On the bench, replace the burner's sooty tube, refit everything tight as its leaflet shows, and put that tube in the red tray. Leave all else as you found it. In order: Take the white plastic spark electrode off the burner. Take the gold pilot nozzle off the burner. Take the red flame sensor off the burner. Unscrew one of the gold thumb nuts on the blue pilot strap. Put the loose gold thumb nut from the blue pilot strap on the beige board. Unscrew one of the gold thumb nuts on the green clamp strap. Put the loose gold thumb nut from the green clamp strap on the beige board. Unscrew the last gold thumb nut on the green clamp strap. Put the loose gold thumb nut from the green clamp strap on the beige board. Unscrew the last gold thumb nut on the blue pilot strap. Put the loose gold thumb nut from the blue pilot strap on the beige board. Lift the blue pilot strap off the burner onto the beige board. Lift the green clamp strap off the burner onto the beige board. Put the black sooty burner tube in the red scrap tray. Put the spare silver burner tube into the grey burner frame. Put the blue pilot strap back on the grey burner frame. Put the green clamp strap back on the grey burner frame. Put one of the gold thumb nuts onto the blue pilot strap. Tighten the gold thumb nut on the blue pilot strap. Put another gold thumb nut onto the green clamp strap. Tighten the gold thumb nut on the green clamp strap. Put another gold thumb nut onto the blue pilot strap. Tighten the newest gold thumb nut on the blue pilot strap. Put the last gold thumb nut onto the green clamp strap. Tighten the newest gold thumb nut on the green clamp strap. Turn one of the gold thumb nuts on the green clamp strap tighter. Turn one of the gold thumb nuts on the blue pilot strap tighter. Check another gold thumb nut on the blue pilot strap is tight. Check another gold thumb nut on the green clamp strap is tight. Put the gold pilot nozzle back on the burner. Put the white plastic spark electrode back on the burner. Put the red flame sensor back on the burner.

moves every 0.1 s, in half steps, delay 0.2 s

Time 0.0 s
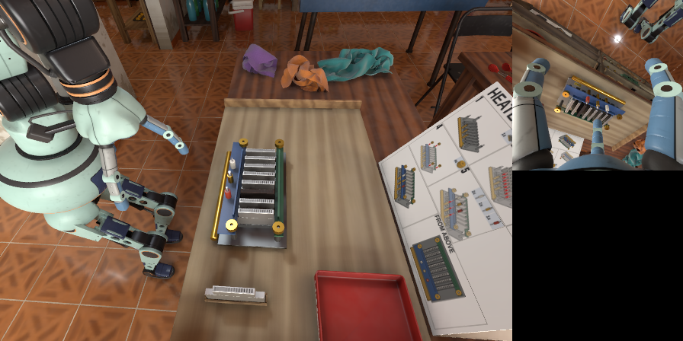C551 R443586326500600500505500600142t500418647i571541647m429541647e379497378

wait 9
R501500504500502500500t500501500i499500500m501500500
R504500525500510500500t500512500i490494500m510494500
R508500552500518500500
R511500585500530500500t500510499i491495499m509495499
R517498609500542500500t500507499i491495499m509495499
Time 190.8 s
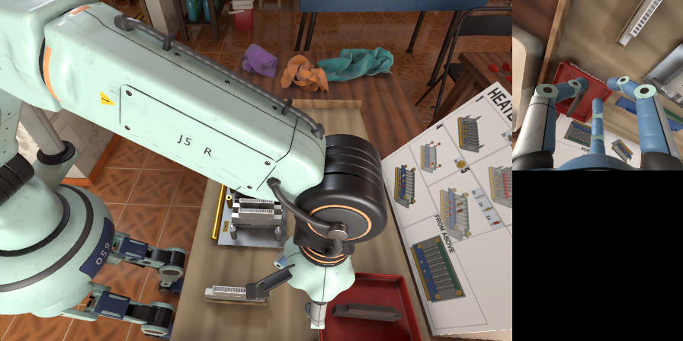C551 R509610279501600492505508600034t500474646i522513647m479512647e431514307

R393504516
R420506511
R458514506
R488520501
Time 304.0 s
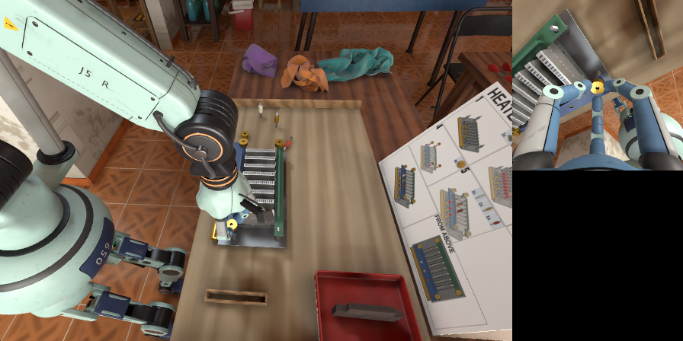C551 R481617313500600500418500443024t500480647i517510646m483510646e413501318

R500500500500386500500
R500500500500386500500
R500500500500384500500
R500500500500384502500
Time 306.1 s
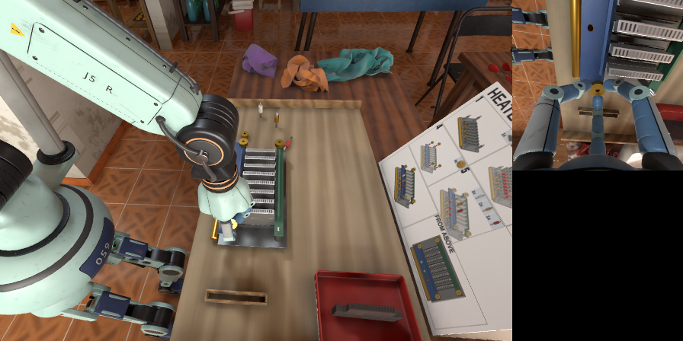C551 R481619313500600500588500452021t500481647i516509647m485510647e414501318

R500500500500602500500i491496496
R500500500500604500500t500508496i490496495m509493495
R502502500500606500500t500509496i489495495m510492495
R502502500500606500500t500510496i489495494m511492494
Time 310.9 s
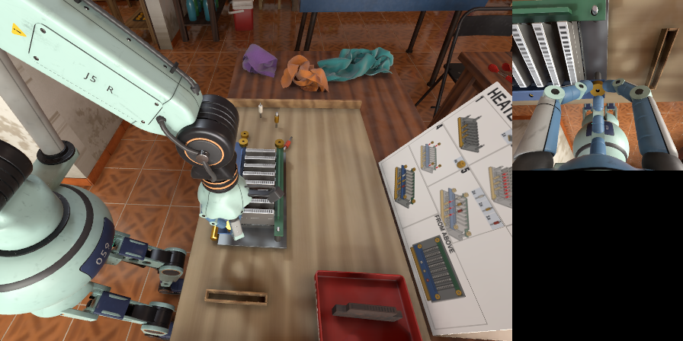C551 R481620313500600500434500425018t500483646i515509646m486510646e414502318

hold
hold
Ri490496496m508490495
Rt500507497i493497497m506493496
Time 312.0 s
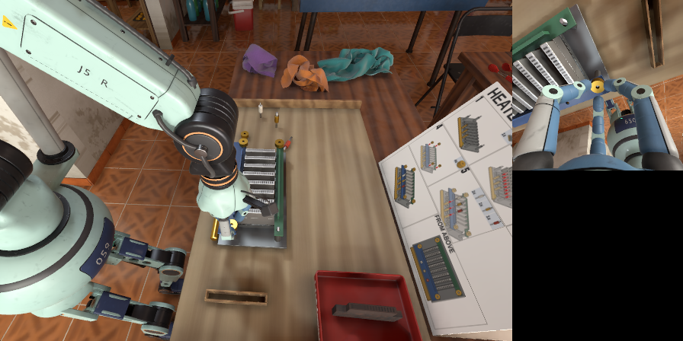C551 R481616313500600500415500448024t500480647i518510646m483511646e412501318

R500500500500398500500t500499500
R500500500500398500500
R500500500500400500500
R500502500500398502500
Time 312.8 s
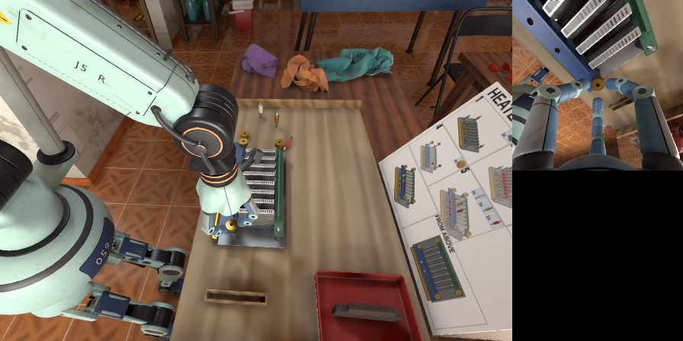C551 R481616313500600500542500409029t500478647i519511647m481512646e412501318

R500506500500406500500
R500514500500442500500
R500522500
R500518500
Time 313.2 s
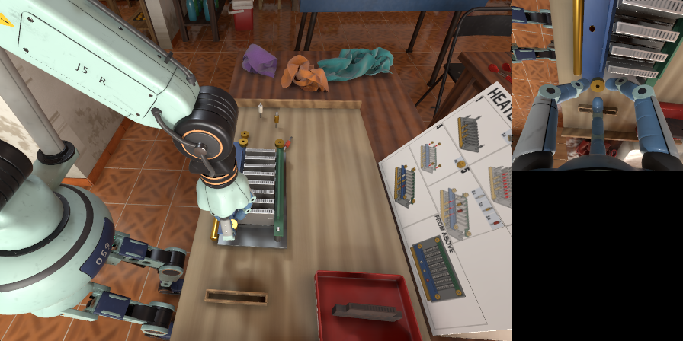C551 R481617313500600500595500469029t500478647i519511647m481512646e413501318

R500506500500500500500
hold
hold
R500500500500502500500t500505500i496497500m503498500
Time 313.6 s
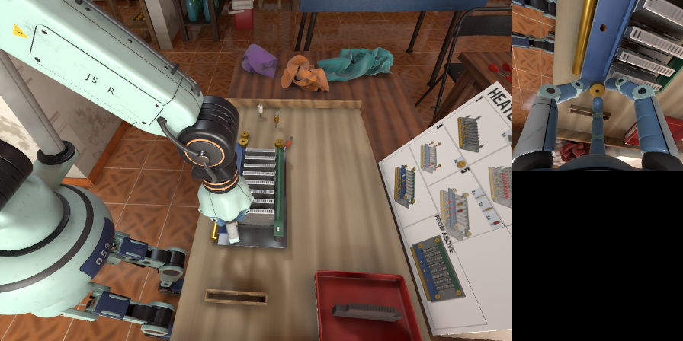C551 R481620313500600500596500472028t500478647i519511647m481512646e414502318

R500502500500504500500
R500502498500504500500t500505500i495497500m504498500
R500500498500504500500i495497500m504498500
R500500500500506500500t500501499i498499499m500499500
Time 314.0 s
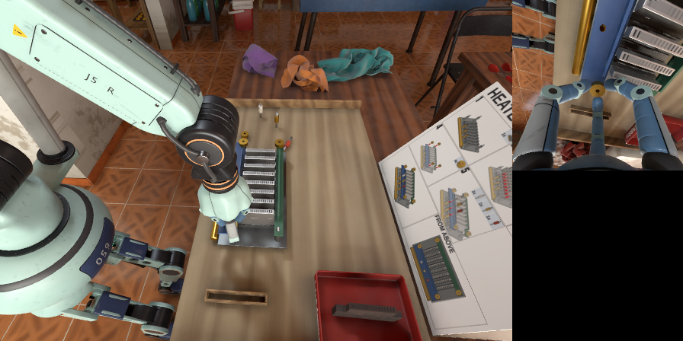C551 R481620313500600500596500471023t500481647i517509647m482510646e414502318

R500502500500510500500t500507497i491495495m507495496
R500502500500520500500t500513494i483491490m514491492
R500500500500538500500t500517492i479488487m519488488
R500500500500568500500t500511495i485492492m512492493
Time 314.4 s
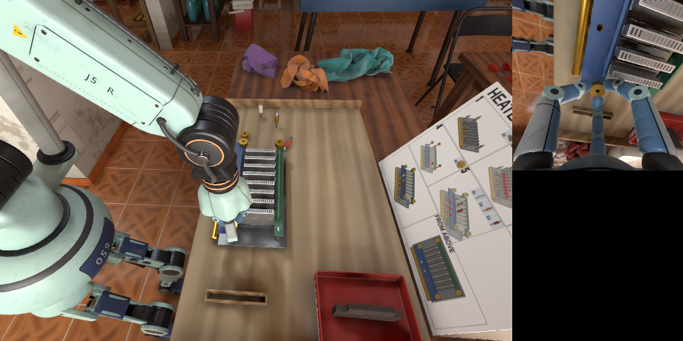C551 R481620313500600500594500466020t500482647i516508647m484510646e414502318

R500500500500588500500t500511495i484493492
R502500500500562500500
hold
Rt500512494i482493491m511491493
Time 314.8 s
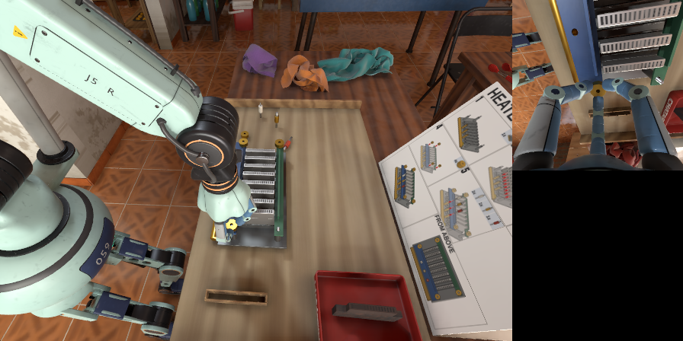C551 R481620313500600500569500428018t500483646i516507647m486510646e414502318

Rt500514493i480492489m513490492
Rt500511495i484494492m511492494
Rt500504499i495498498m504497499
R500498500t500499500i501500500m499501500
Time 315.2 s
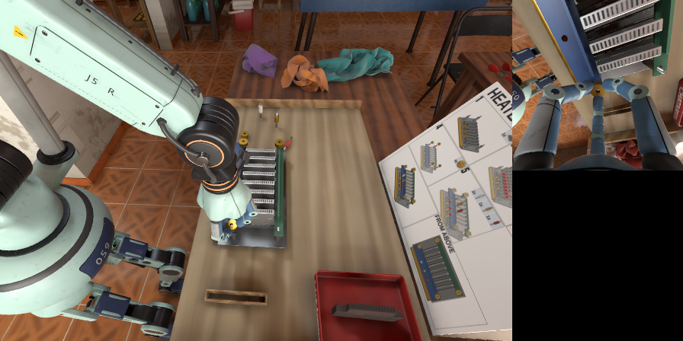C551 R481620313500600500562500421018t500483646i516507647m486509646e414502318

Rt500497500i503502500m497502500
R502498500500502500500t500495500i504502500m496502500
R502482500m497502500
R499468504500498500500m499500500
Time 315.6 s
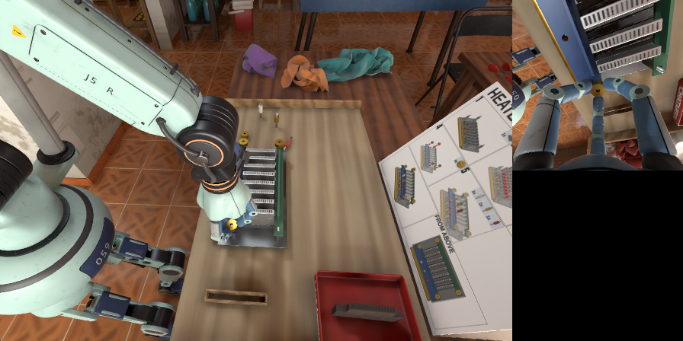C551 R481620313500600500562500421023t500480647i518508647m484511646e414502318

R500462525500484500500i501502500m499500500
R501464549498468500500m499500500
R505474581498454500500i500502500
R507486605500442500500m499500501
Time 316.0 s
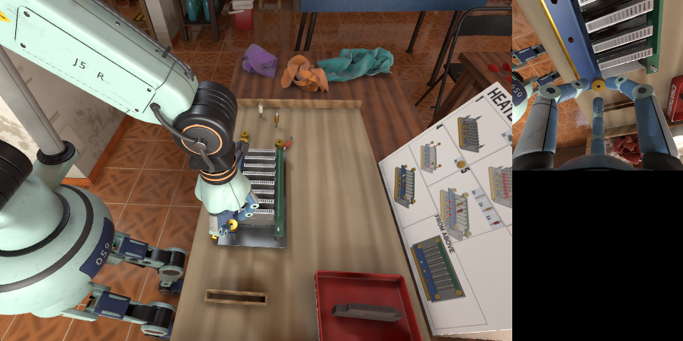C551 R481614315500600500565500424029t500477647i521510647m482512646e411500319

R506496618502436500500
R506500620502432500500
R507502622500428502500m499500500
R507502622500426502500
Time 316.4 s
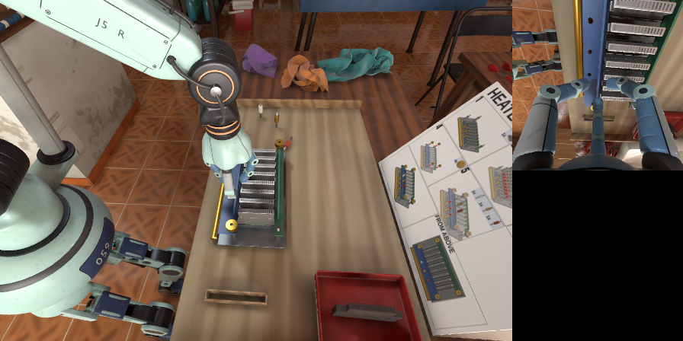C551 R482610336500600499590499456030t500477647i521512647m480512647e410500324

R506500620502426500500
R506500620502426500500
R504502620502428501500
R506508618502430501500
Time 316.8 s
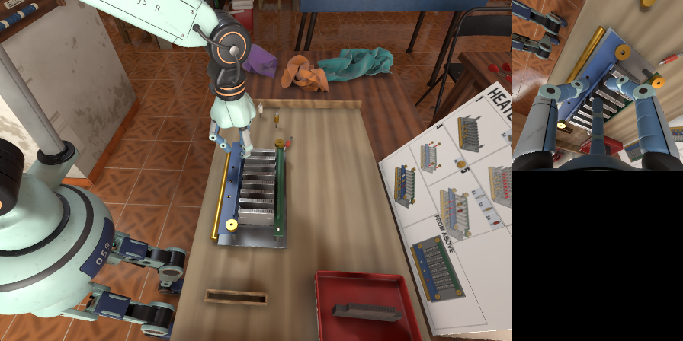C551 R484610363500600499599500510031t500477647i521512647m480512647e416503332

R505524608502434500500
R504544596502438500500
R503564565502448500500
R502574534502458500500
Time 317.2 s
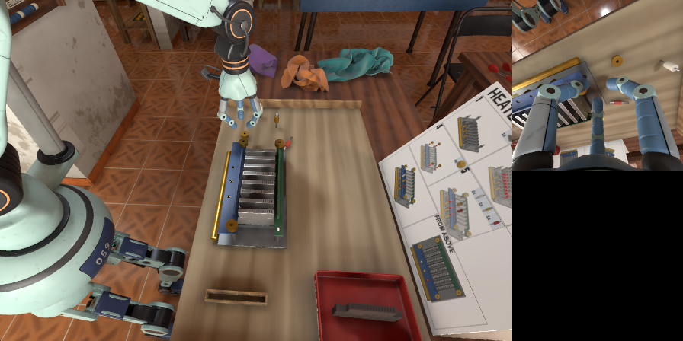C551 R485613388500600499580501560031t500477647i521512647m479512647e422510344

R501556512502476500500
R500532502
R500516498
hold
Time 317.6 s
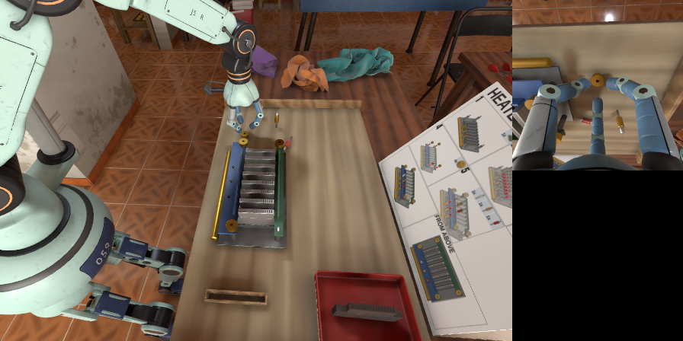C551 R485626398500600500557500582031t500477647i521512647m479512647e428517352

hold
hold
R502508500
R502518500
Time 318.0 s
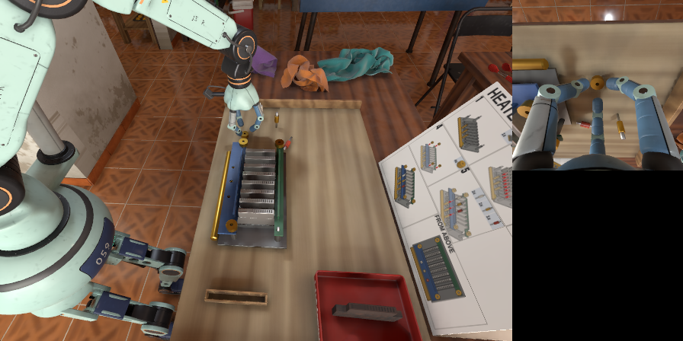C551 R485628398500600500557500582031t500477647i521512647m479512647e429518352

R502522500
R500522500
R500514500
hold
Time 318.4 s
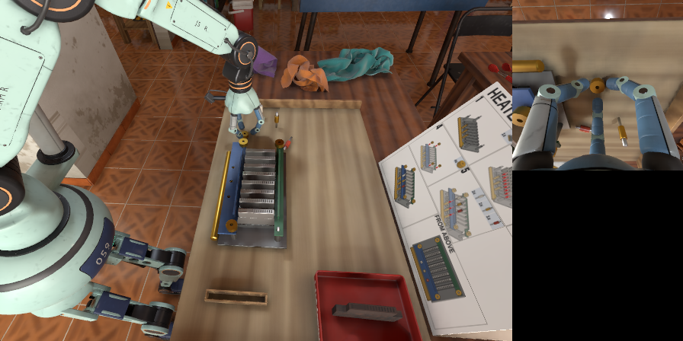C551 R485632398500600500557500582031t500477647i521512647m479512647e430519353

hold
Rt500506500i495497500m505497500
hold
Rt500506500i495497500m505497500
Rt500504500m505497500
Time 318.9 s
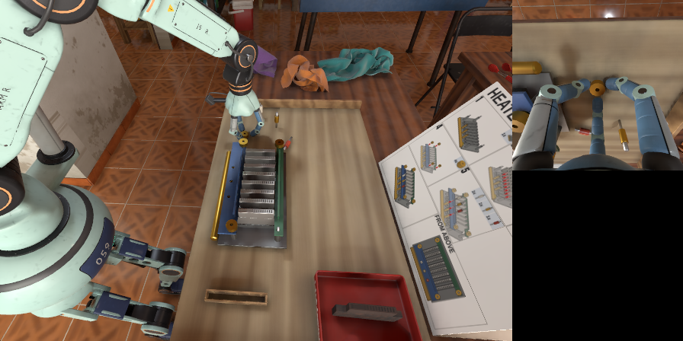C551 R485633398500600500557500582024t500481647i518510647m482510647e431520353

Rt500501499i499500499m503498499
R500502500t500505497i494497497m505497497
Rt500508496i489494495m509495495
Ri490494496m508495496
hold
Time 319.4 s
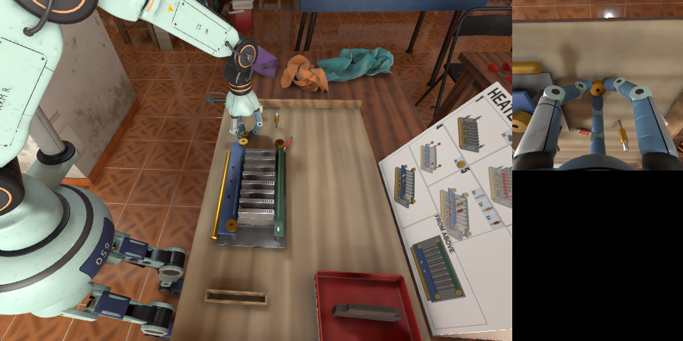C551 R485633398500600500557500582021t500482647i517510647m485509647e431520353

hold
Ri492494496
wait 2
R500472500
R500442498500496500500
R501418487500478500500
R506408472498460500500
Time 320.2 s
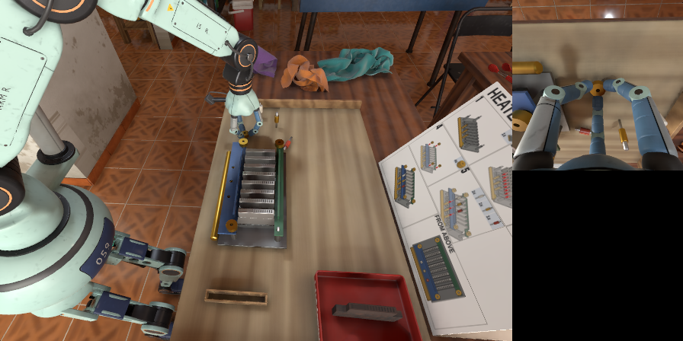C551 R485631398500600500557500582019t500483647i516509647m485509647e430519352

R515426443498448500500
R520454413500442500500t500509496i490493494m509494495
R526480393500438500500i489492494m510493495
R528494384498432500500t500510496m511493494
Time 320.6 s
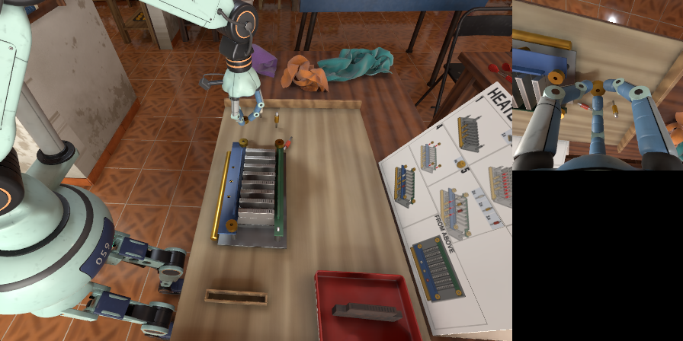C551 R487613391500600500534500594019t500483647i516509647m485509647e424511346

R529500382498428500500
R528500378498426500500
R528500378498426499500m510493495
R529500380498426499500
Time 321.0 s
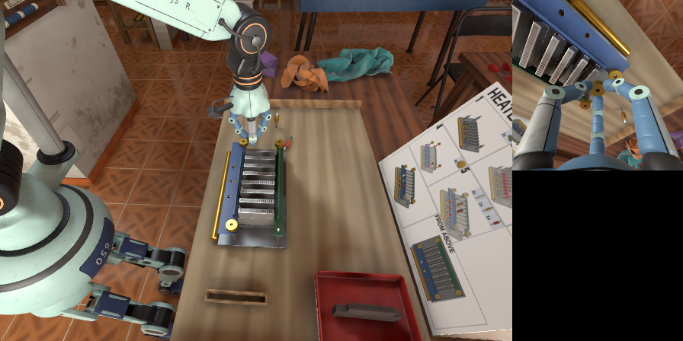C551 R493611366500600501484499599019t500483647i516509647m485509646e423508335

R529500380498428500500
R529500380498430500500
R529502380498434499500
R528504384498438499500
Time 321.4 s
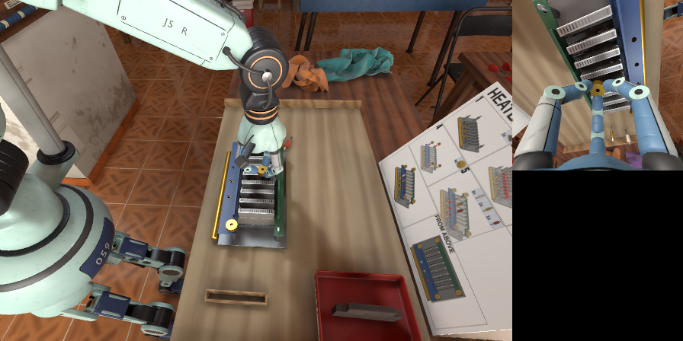C551 R499611340500600501434499575019t500483647i516509647m485509646e423507326

R521512409498450500500
R516520437498464500500
R509522467498480499500
R504516491t500509496i491493495m508494495
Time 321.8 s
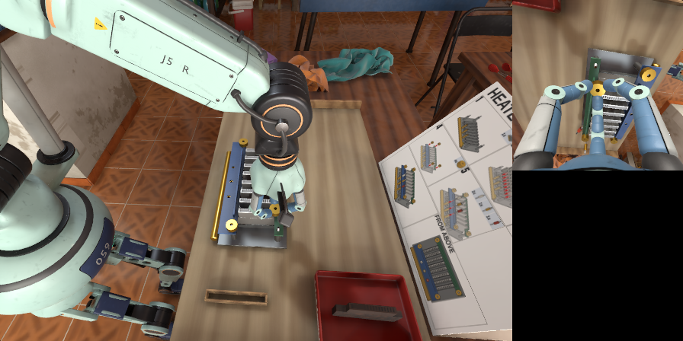C551 R505613314500600501407499536019t500483647i516509647m485509646e429511317

R500510500t500507497i493494496m506495497
hold
Rt500508497
hold
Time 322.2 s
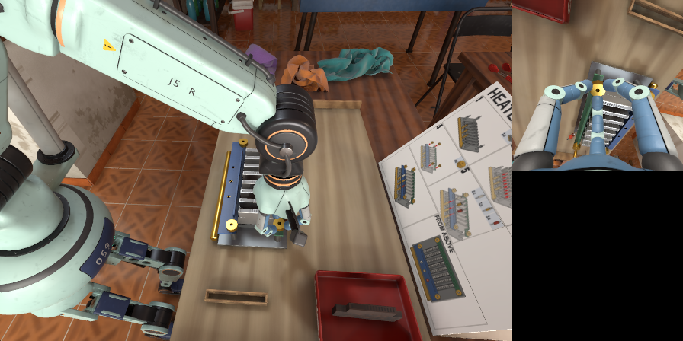C551 R506616311500600500405500531019t500483647i516509647m485509646e429512317

hold
R499502502
R499504502
R499506502
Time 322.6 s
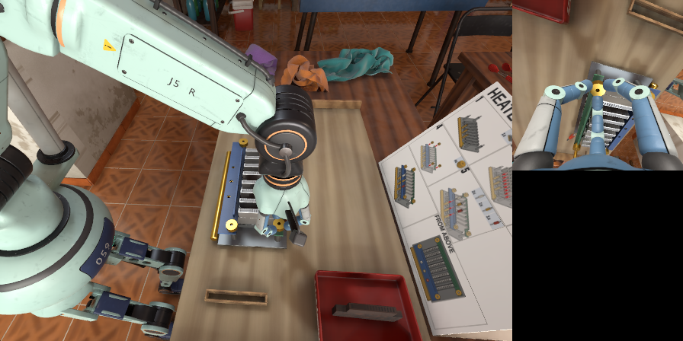C551 R506616311500600500405500531019t500483647i516509647m485509647e429511317

R500508500
R500510500
R500512500
R500510500
